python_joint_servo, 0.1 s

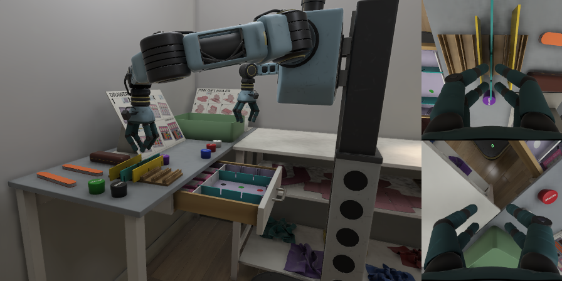R joints 61 88 -70 133 83 -84 -3, 342 -313 220, 0 0 -100, 66 75 0, 46, tips 19 -31 131, 19 32 131, -19 31 131, -19 -31 131. L joints 75 43 -84 88 79 -84 -128, 519 212 175, 0 0 -100, 99 13 0, 9, tips 19 12 131, 19 -13 131, -19 -12 131, -19 13 131. Torso joints 699. Base. Camera -50 875 384, 42 -88 -21, -90 -44 2
right.servo_j([1.061, 1.529, -1.221, 2.325, 1.444, -1.469, -0.049])
right.gripper.move(0.046)
right.move_thumb(0.019, -0.031, 0.131)
right.move_index(0.019, 0.032, 0.131)
right.move_middle(-0.019, 0.031, 0.131)
right.move_ring(-0.019, -0.031, 0.131)
left.servo_j([1.303, 0.757, -1.473, 1.533, 1.376, -1.473, -2.239])
left.gripper.move(0.009)
left.move_thumb(0.019, 0.012, 0.131)
left.move_index(0.019, -0.013, 0.131)
left.move_middle(-0.019, -0.012, 0.131)
left.move_ring(-0.019, 0.013, 0.131)
torso.move(0.699)
base.move(0.000, 0.000, 0.000)

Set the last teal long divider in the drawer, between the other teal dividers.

right.move_middle(-0.019, 0.032, 0.131)
right.move_ring(-0.019, -0.032, 0.131)
left.servo_j([1.257, 0.741, -1.490, 1.499, 1.345, -1.419, -2.253])
left.move_index(0.019, -0.012, 0.131)
left.move_ring(-0.019, 0.012, 0.130)
